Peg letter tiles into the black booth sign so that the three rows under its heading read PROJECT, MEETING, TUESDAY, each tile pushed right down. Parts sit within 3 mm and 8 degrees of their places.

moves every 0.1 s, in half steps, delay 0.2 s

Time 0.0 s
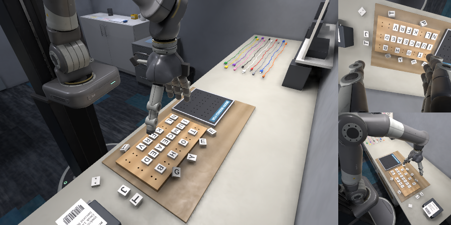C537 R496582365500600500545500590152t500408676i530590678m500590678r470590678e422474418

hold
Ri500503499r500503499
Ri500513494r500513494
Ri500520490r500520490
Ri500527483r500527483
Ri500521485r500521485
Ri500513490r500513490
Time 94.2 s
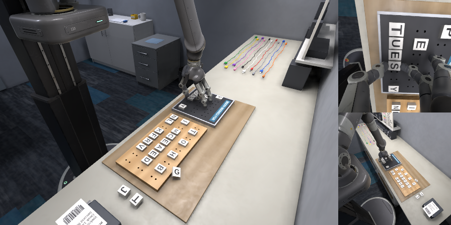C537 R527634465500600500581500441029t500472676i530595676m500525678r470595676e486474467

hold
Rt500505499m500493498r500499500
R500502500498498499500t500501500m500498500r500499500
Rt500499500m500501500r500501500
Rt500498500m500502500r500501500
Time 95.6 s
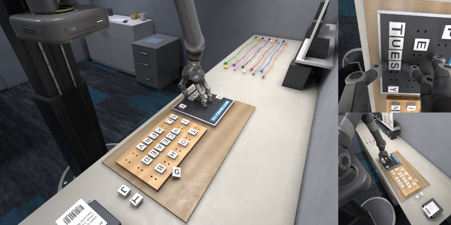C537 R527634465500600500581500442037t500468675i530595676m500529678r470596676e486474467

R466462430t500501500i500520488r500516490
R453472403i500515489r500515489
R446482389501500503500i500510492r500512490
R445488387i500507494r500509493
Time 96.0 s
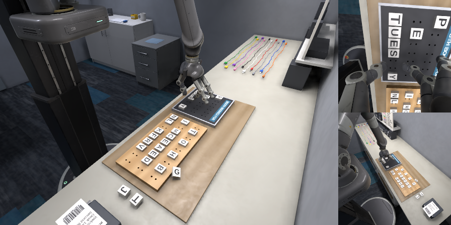C537 R523626456501600499581499442038t500468676i530613666m500529678r470611668e485465461

R444492389r500505496
R445492387i500502498
R445496387
R445498387
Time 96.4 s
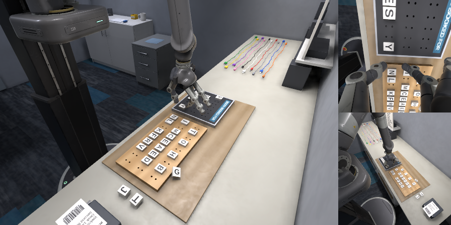C537 R511622432500600500581500442038t500468676i530623658m500529678r470624658e485458438

R446500389
R445502387
R445504387500502500500
R445506387
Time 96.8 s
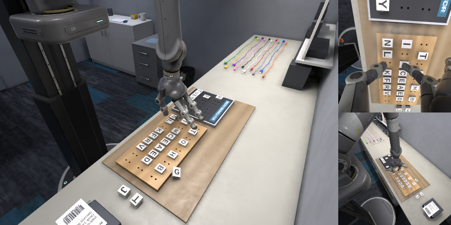C537 R498622407500600500581500442038t500468676i530624657m500529678r470624657e481456414

R444508389
R447512392
R451516398
R458520412
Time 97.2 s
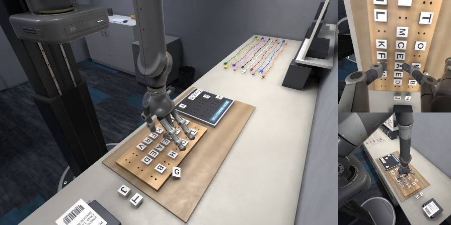C537 R486623381500600500581500441038t500468676i530624657m500529678r470624657e472457392

R469522438
R482522465
R493514486
hold
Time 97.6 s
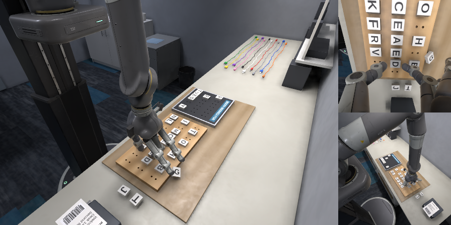C537 R477627362500600500581500441038t500468676i530624657m500529678r470624657e463461376

hold
hold
R502502501
R504506502
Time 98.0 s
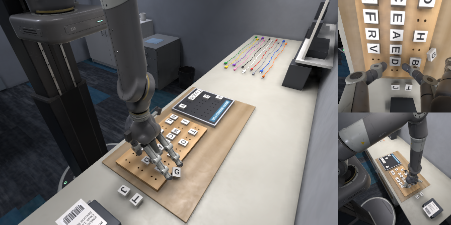C537 R476629361500600500581500441038t500468676i530624657m500529678r470624657e462463375

R504510502
R504510502
R502510501
R500510500
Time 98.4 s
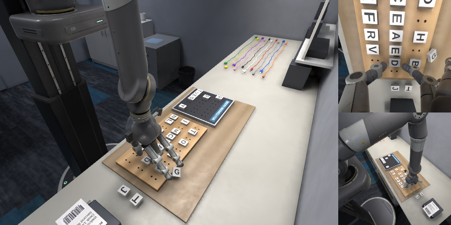C537 R476630361500600500581500441038t500468676i530624657m500529678r470624657e463464375

R500512500
R500512500
R500510500
hold
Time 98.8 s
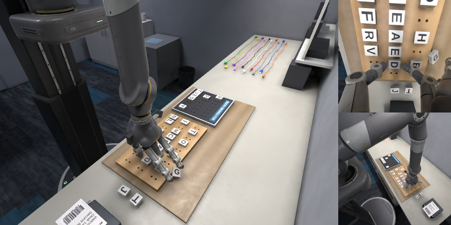C537 R477633361500600500581500441038t500468676i530624657m500529678r470624657e464467374

hold
Rt500502500m500498500
Rt500505500m500495500
hold
Rt500505500m500495500
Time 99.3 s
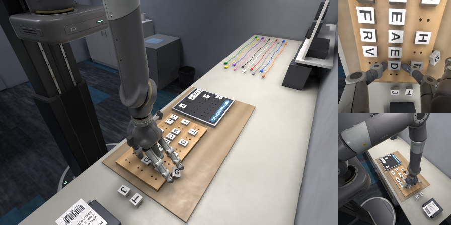C537 R477634361500600500581500441037t500468676i530624657m500529678r470624657e464468374

Rt500501500m500498500
Rt500503499i500497502m500494498r500497502
Rt500506498i500493506m500489496r500493506
R500492500i500492506r500492506
R500482500t500507498i500492506r500492506
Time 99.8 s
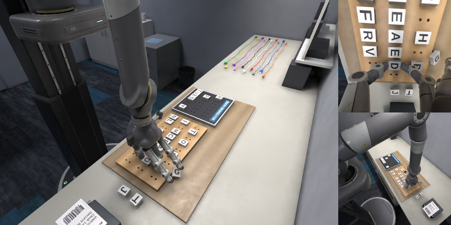C537 R477634361500600500581500441031t500472676i530623658m500526678r470623658e464468374

R503470508i500492506r500492506
R510462523i500492505r500492505
R524462553i500492505r500492505
R540470583i500492505r500492505
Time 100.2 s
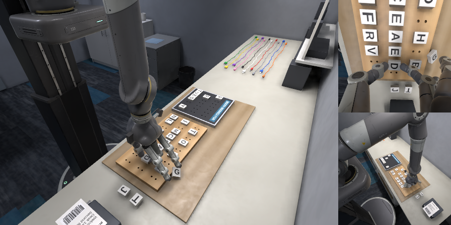C537 R477630361500600500581500441029t500472676i530614665m500524677r470614666e463464375

R547480601i500492504r500492505
R549486607i500492504r500492505
R549490608i500493504r500492504
R551494607
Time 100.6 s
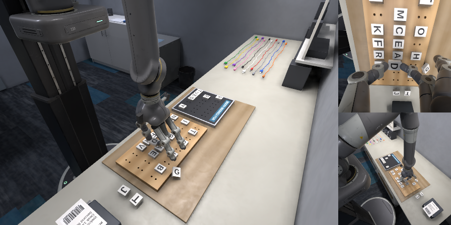C537 R485624378500600500581499441029t500472676i530604671m500524677r470604672e470457389

R550496609i500495503
R551498607
R549500607
R549502607
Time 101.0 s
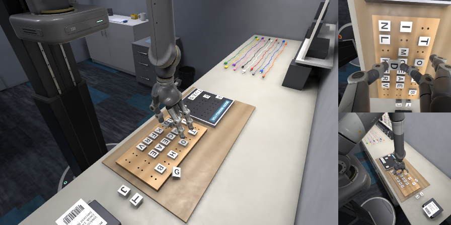C537 R496622402500600500581500441029t500472676i530597675m500524677r470596676e480456410

R549502607
R551504607
R551508607
R549512607
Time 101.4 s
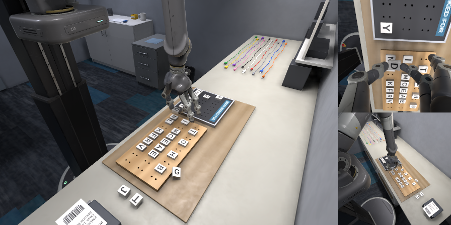C537 R507622425500600500581500441029t500472676i530595676m500524677r470596676e484457432

R545516601
R541518586
R529522561
R517524537
